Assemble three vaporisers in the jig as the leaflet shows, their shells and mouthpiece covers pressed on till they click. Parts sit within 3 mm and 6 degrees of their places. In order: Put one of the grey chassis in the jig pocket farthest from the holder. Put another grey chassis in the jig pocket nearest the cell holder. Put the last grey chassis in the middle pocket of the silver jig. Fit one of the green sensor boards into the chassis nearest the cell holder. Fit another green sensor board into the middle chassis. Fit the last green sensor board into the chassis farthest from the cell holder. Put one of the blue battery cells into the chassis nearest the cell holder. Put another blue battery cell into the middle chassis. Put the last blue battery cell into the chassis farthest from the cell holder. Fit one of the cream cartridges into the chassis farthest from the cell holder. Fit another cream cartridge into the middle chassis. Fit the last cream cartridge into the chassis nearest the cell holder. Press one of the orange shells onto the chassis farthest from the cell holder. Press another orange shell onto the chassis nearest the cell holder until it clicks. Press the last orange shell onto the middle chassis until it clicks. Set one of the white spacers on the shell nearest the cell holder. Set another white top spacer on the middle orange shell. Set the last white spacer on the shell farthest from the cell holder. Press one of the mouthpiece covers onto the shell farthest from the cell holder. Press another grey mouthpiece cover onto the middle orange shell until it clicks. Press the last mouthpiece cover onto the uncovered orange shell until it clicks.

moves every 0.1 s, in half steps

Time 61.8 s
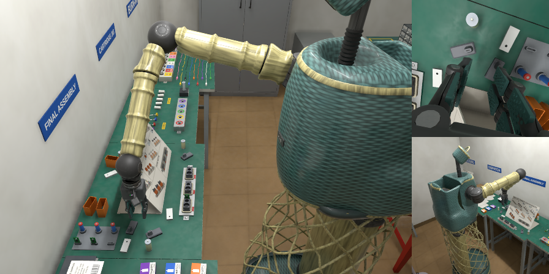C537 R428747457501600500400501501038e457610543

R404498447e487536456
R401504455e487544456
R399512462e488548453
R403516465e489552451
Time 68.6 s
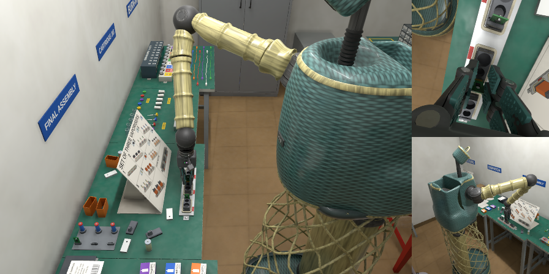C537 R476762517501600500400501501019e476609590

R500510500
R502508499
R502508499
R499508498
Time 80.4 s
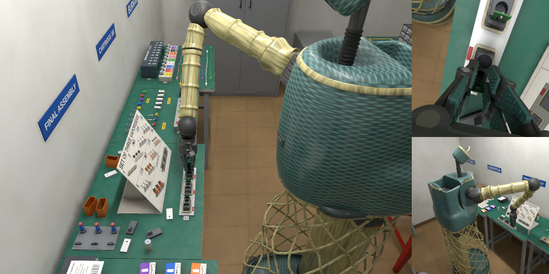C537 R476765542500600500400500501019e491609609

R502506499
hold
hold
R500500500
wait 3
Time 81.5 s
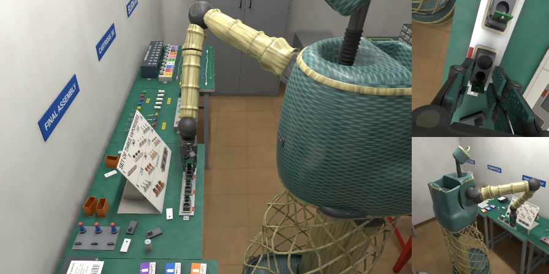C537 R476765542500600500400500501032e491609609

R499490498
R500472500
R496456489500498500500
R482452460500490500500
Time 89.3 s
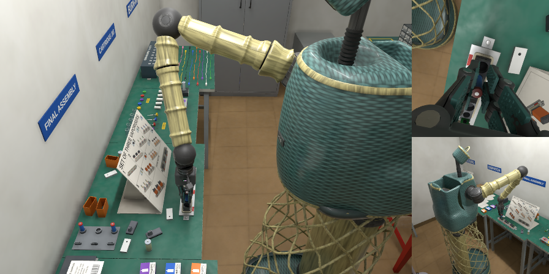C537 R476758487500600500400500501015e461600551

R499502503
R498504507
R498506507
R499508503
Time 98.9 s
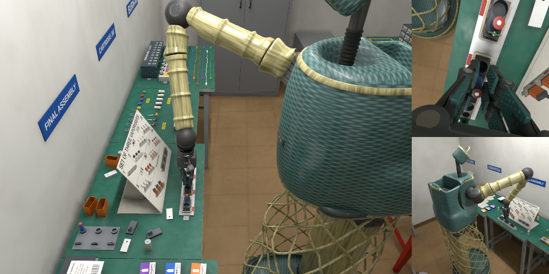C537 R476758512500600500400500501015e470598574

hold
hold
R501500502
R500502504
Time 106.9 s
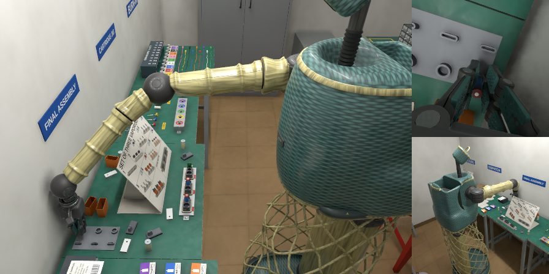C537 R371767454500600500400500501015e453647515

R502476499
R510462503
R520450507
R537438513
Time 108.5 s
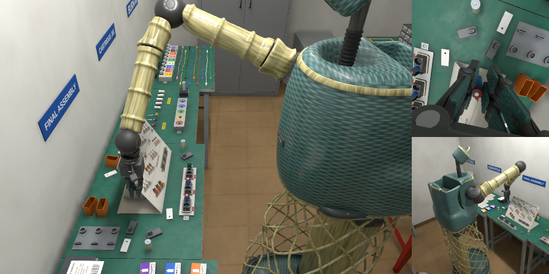C537 R429730469499600500400499501015e465587548

R582522571e519480544
R573526581e520488550
R567526588e521490554
R562526592e522494556
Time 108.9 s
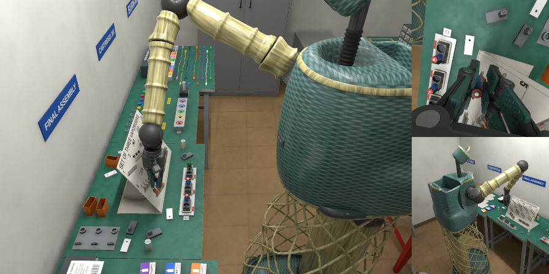C537 R448735488500600499400500501015e470583559

R558526593e523498558
R553526593e525502563
R554528595e527504564
R552528595e530508566
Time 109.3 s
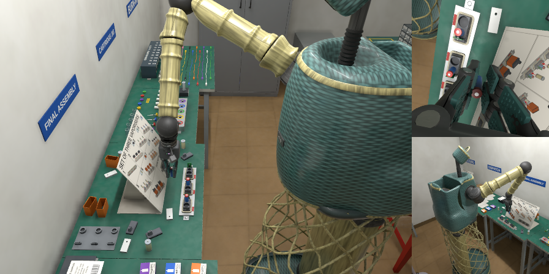C537 R459740506500600499400500501015e476583573

R550528594e531512569
R548528589e531516569
R544528584e533518567
R537528573e531520559
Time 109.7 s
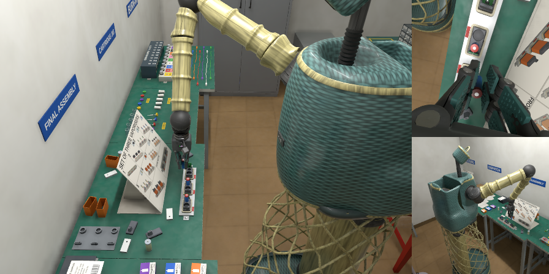C537 R471747528500600499400500501015e483587589

R530528561
R519534538
R508540514
R501536502
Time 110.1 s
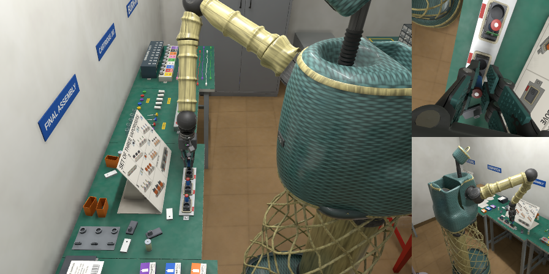C537 R476755537500600500400500501015e485593596

R500524500501498502500
R502512499
R502504499500500500500
hold
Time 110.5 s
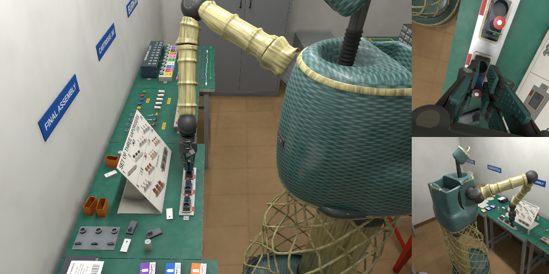C537 R476759537500600500400500500015e484597596

R499498498
hold
hold
R503500501
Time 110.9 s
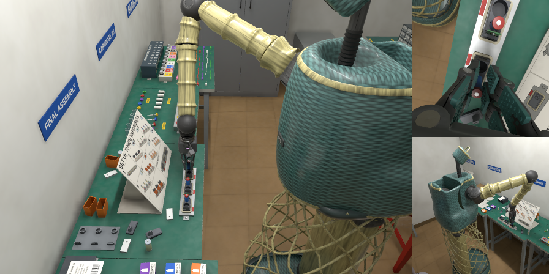C537 R476759537500600500400500500015e484596596

R501502504
R501506504
R502508499
R501508497
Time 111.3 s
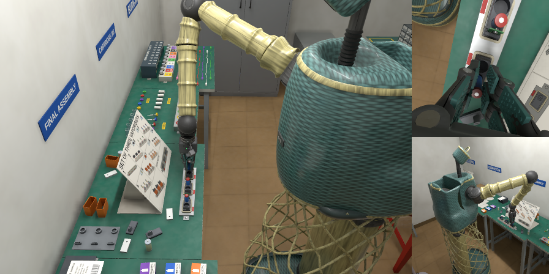C537 R476760538500600500400500500015e484597596

R500508500
R500508500
R500508500
R500510500
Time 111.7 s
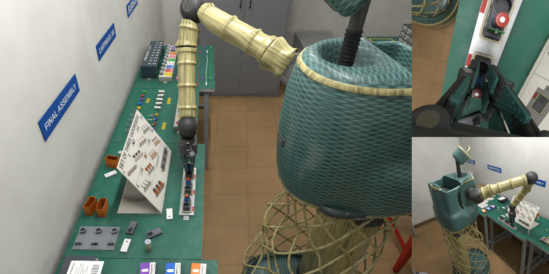C537 R476762538500600500400500500015e483599596

R500510500
R501508497
R501508497
hold
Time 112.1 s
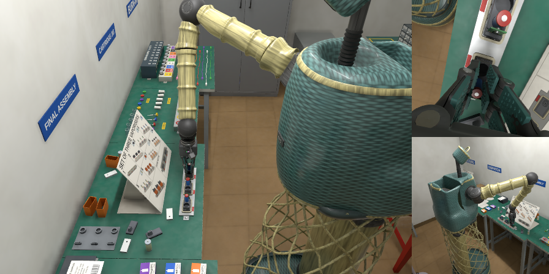C537 R476764538500600500400500501015e483601596

R500504500
hold
hold
R500500500
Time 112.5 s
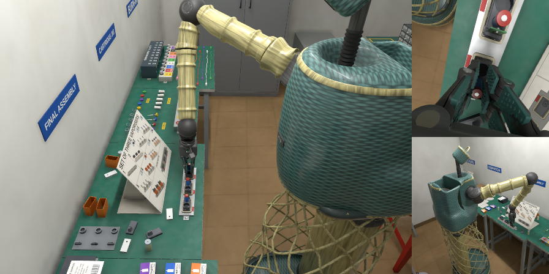C537 R476764538500600500400500501015e482601596

hold
hold
hold
hold
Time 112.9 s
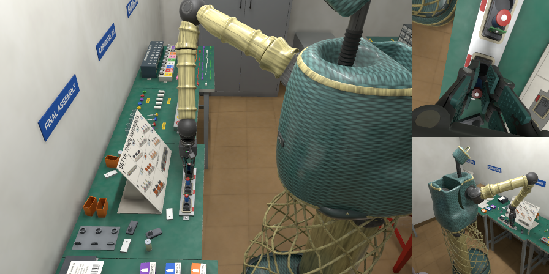C537 R476764538500600500400500500015e483601596

hold
hold
hold
R500500500500500500513
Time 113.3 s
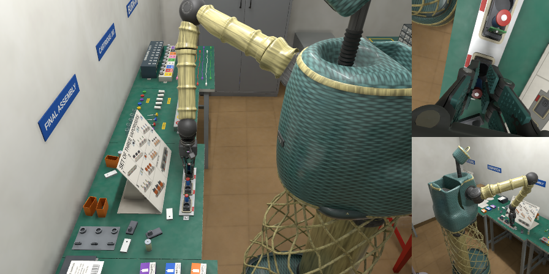C537 R476764538500600500400500500015e483601596

hold
hold
hold
R501494497
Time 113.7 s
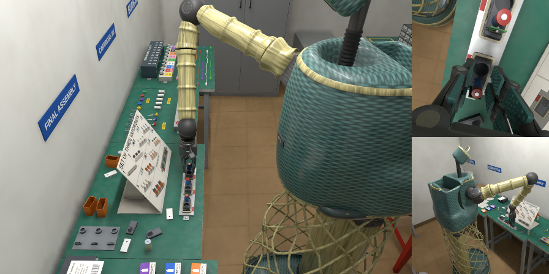C537 R476764538500600500400500500028e483601596

R501478497
R501460504500502500500
R497446520500508500500
R493442542500514500516
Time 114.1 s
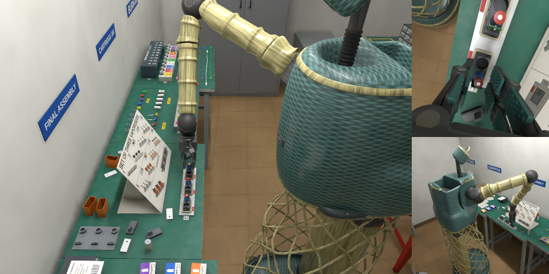C537 R476758539500600500400500502028e487593598

R486452570500520500500
R482468591502524499500e560458543
R481480600502526499500
R482486602502526499500
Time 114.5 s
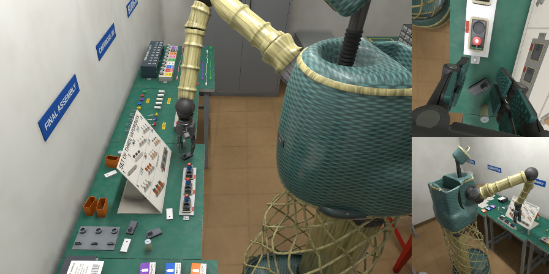C537 R473748558500600499402500520044e500584606

R482488602502526499500e555486541
R480492598500524500500e554496544
R483502593500524500500e543508539
R484512586503522501500e533516534
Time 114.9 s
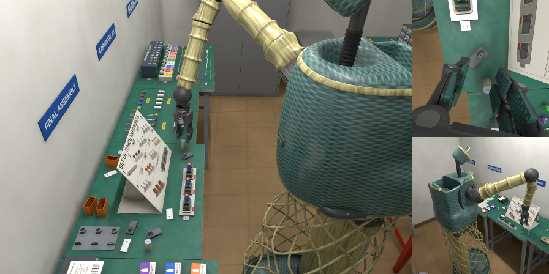C537 R469747577500600499407500536044e511583616

R485522572503520501500e522524530
R488526556502516499500e511528522
R492532540502512499500e499530513
R495534526503508501500
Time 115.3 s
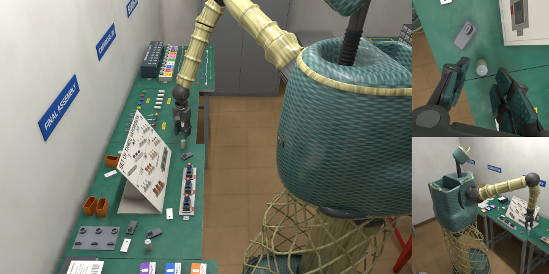C537 R466753593500600499413500549044e515589621

R498530511
R498522501
R501510497500500500500
hold
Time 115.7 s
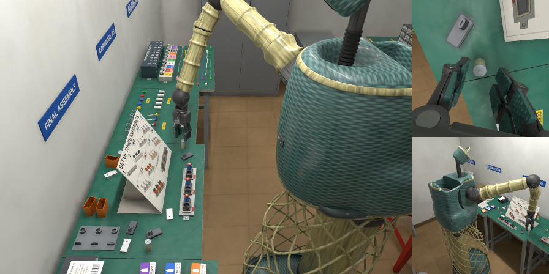C537 R466758594500600500414500551044e512593621

hold
hold
R499516496
R500534494e479528495
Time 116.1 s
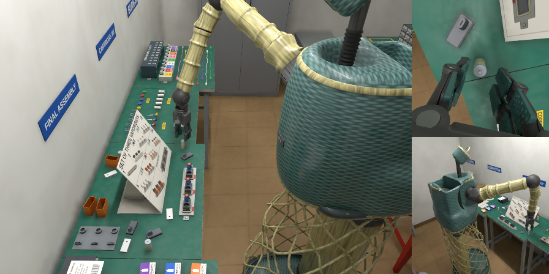C537 R466759594500600500414500551044e511593621

R500544496e477534496
R501540497e480532497
R501526497
R501512497
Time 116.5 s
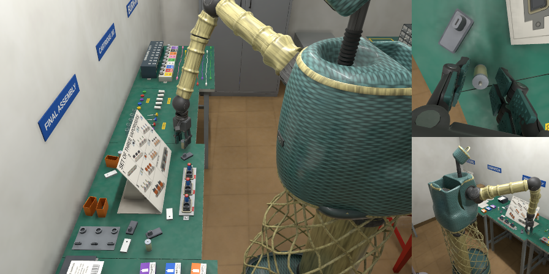C537 R466768594500600500414500551044e506600620

hold
hold
R500498500
R500498500500500500468
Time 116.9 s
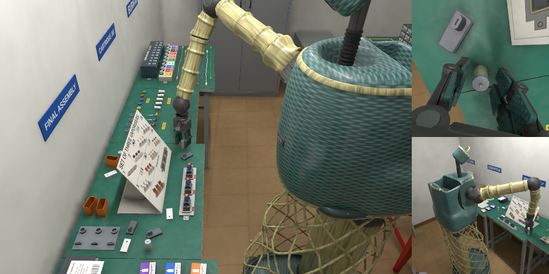C537 R466768593500600500414500551044e506600620

hold
hold
hold
hold
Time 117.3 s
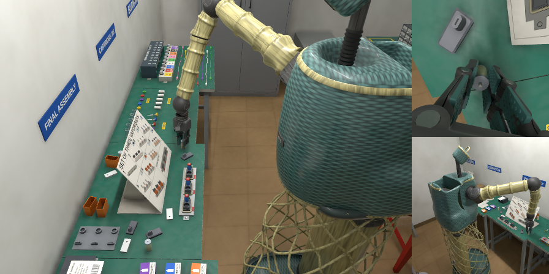C537 R466768594500600500414500551019e506600620

hold
R502488493500498500500
R502468484500494500490
R505452468500488500500
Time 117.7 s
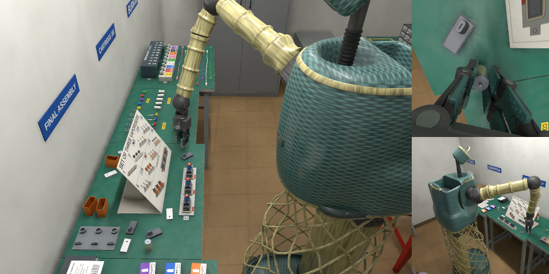C537 R466764591500600500412500548019e507597619

R510446444500482500500e502454482
R513446422502478499500e488454468
R516448410502476499500e481454462
R516450404499476498500e478458459
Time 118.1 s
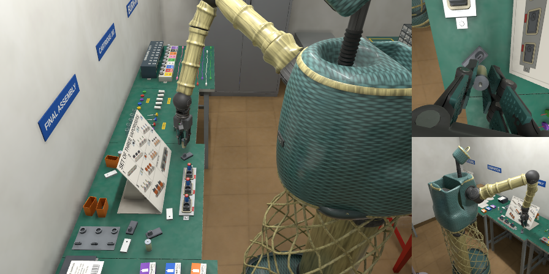C537 R468754577499600501406499535019e505587613

R519454400497476499500e477462457
R520460398500474500500e472470455
R521466395500474500500e469478454
R520480398499476498500e460490451
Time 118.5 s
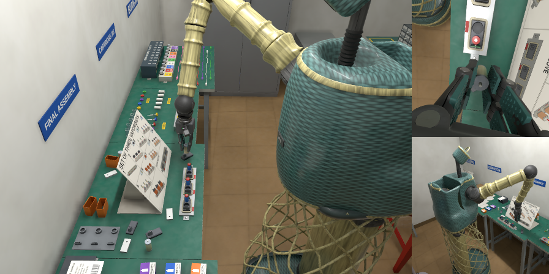C537 R473744552499600501401499514019e499580603

R520498404497478499500e455508455
R515518419497482499500e451528463
R511538440498486501500
R508548465498492501500
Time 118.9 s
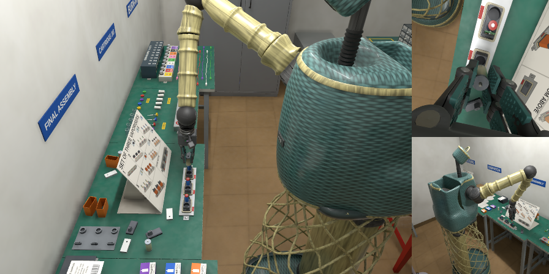C537 R476749536500600501400500501019e488585594

R503550486
R501542497
R500530500
R500518500500500500500
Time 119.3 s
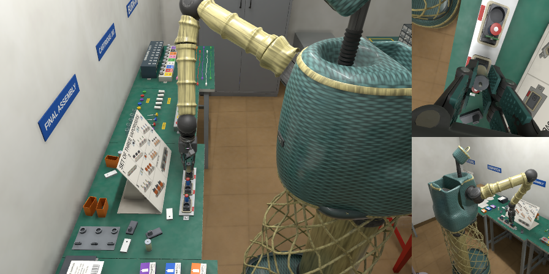C537 R476757536500600500400500501019e483594594

hold
hold
hold
hold
R501502502
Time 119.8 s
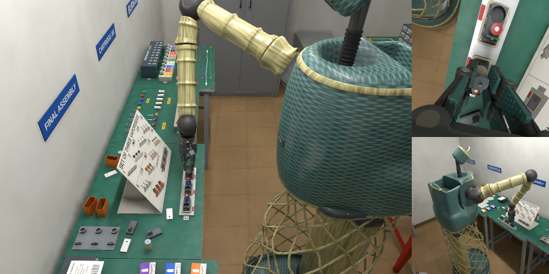C537 R476758535500600500400500501019e483595594

R501506504
R501508504
R500508500
R499508498
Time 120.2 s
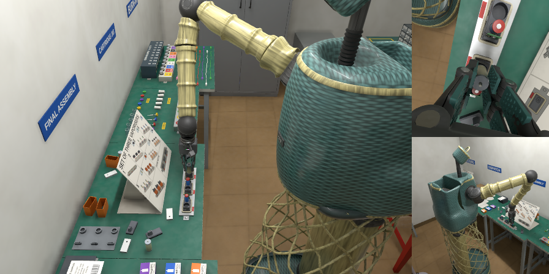C537 R476760536500600500400500501019e482597594

R499508498
R500512500
R500516500
R500518500
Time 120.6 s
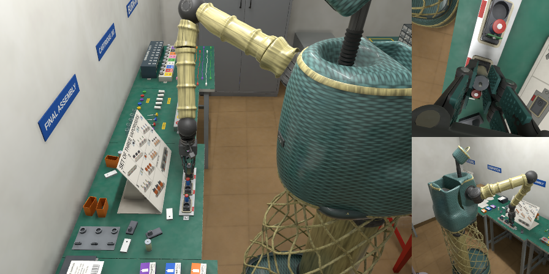C537 R476761536500600500400500501019e482599594

R500520500
R500522500
R502520499
R502522499
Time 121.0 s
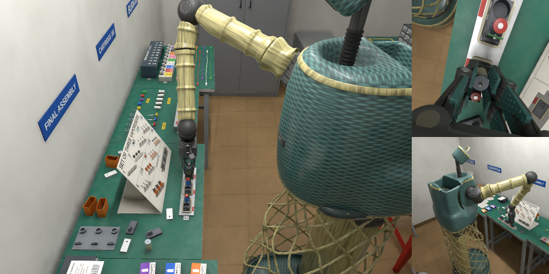C537 R476763536500600500400500501019e481600593

hold
hold
hold
R503510501
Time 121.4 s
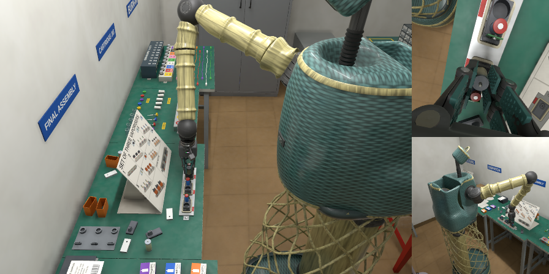C537 R476763536500600500400500501019e481600593

R501502502498500501513
R501500502
R502500499
hold
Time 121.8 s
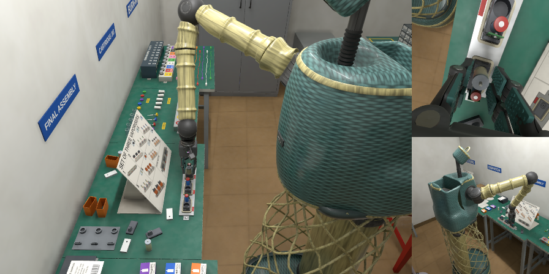C537 R476764536500600499400500501032e481601594

R501494497
R499478498
R496456501e517460500
R485436506e523434493
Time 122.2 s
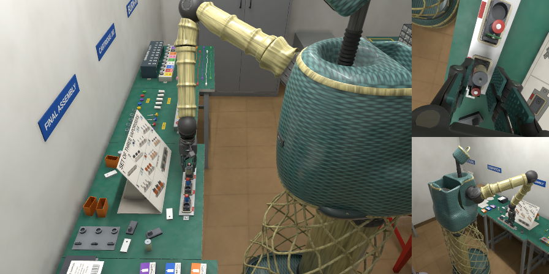C537 R476760536500600499400500501032e483596594

R472426511502500499512e522416480
R453420516e525408471
R440420521e532414479
R435420525e540432499
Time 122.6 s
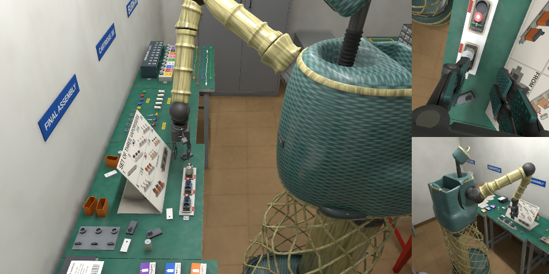C537 R467742540500600500400500501044e490577591

R431422527500500500500e548456524
R429426528e549474537
R427428528e545486538
R424430525e537492535
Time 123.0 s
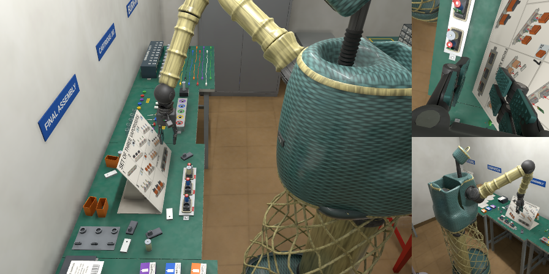C537 R451725546500600500400500501044e501570598

R424432525e531496529
R422434526e521500522
R420436527e514500514
R418442526e503506507
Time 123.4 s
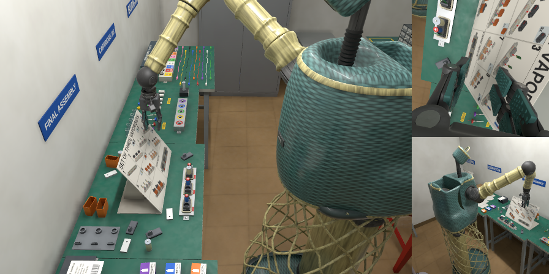C537 R434710552500600500400500501044e506570603

R413448525e494510500
R409456525e483514494
R404468524
R402492523
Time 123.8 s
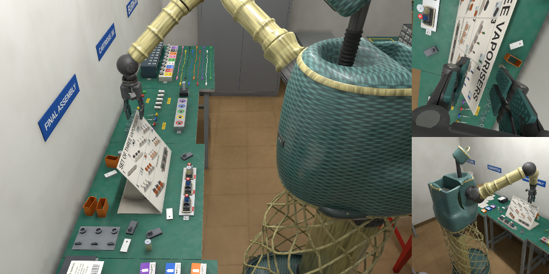C537 R414700558500600500400500501044e502574602

R403518521
R415546518
R427570518e444564479
R446586521
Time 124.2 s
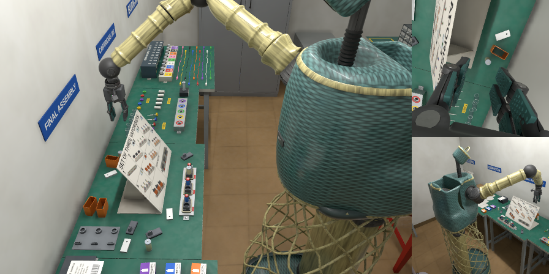C537 R395709563501600500400501501044e489585596

R460596524
R472600522
R484602519
R491600514e474566493
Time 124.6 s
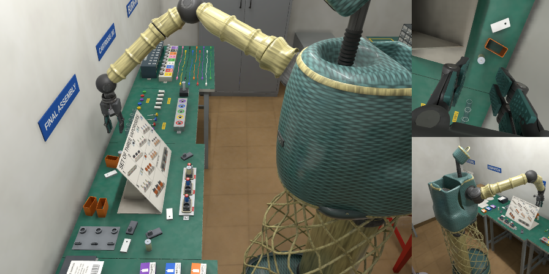C537 R388730568501600500400501501044e480599592

R495594510e480564497
R501584508e481556495
R502574506
R503560501
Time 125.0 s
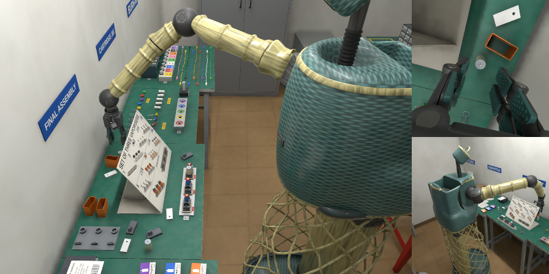C537 R387749571501600500400501501044e476612590

R501548497
R501536497
R502526499
R500512500
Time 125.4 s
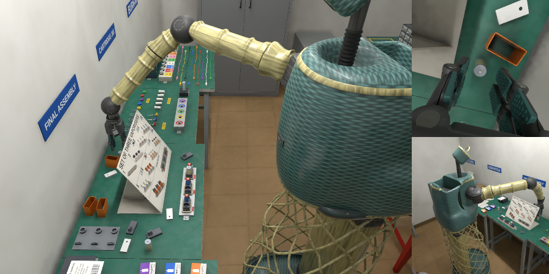C537 R387758571500600500400500501044e473618589

hold
R501498497
hold
hold
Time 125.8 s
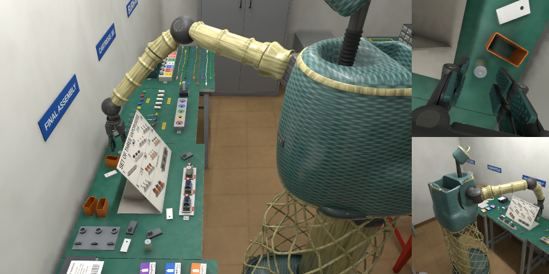C537 R388758570500600500400500501044e473618589

hold
R502516499
R502534499
R501542497
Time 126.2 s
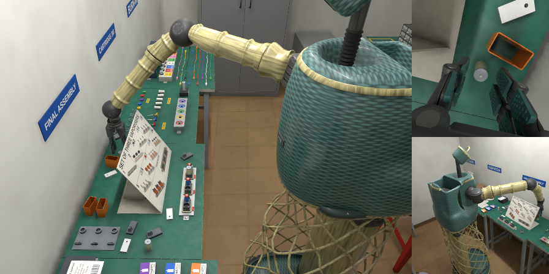C537 R388762571500600500400500501044e472621588

R499540498
R500526500
R502512499
hold
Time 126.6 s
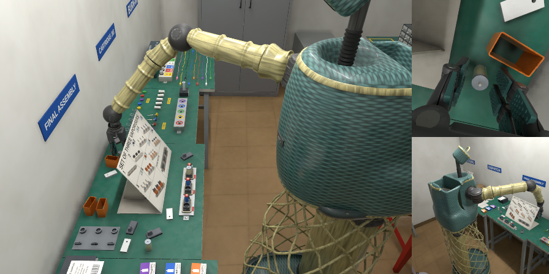C537 R387768570500600500400500501044e471625586

hold
R502498499500500500467
hold
hold
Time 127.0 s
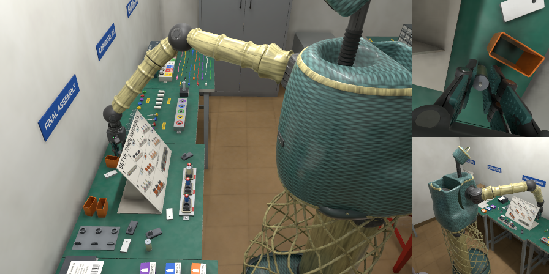C537 R388768570500600500400500501020e471625586

hold
R501496497
R501476497
R502452495
